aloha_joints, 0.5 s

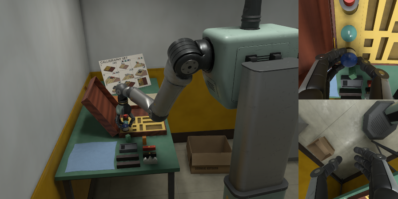R joints 86 47 -110 107 -68 -9 8, 470 -246 158, 0 0 -100, -77 64 0, 30, tips 0 -25 145, 23 23 147, 0 23 146, -23 23 146. L joints 24 9 13 69 33 -95 30, 566 435 69, 0 1 -100, -21 -98 -1, 39, tips 0 31 145, 23 -13 146, 0 -26 146, -23 -15 146. Torso joints 890. Base. Camera -769 545 858, 89 -18 -42, -22 -98 -4
[0.425, 0.165, 0.221, 1.197, 0.570, -1.659, 0.521, 0.31, 0.000, 0.031, 0.145, 0.023, -0.013, 0.146, 0.000, -0.026, 0.146, -0.023, -0.015, 0.146, 1.497, 0.817, -1.919, 1.859, -1.194, -0.159, 0.148, 0.24, 0.000, -0.025, 0.145, 0.023, 0.023, 0.147, 0.000, 0.023, 0.146, -0.023, 0.023, 0.146, 0.890, 0.000, 0.000, 0.000]

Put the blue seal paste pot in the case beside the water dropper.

[0.430, 0.155, 0.240, 1.167, 0.561, -1.627, 0.516, 0.19, 0.000, 0.020, 0.142, 0.023, -0.008, 0.145, 0.000, -0.019, 0.145, -0.023, -0.009, 0.144, 1.497, 0.817, -1.919, 1.859, -1.193, -0.159, 0.148, 0.24, 0.000, -0.025, 0.145, 0.023, 0.023, 0.146, 0.000, 0.023, 0.147, -0.023, 0.022, 0.146, 0.890, 0.000, 0.000, 0.000]
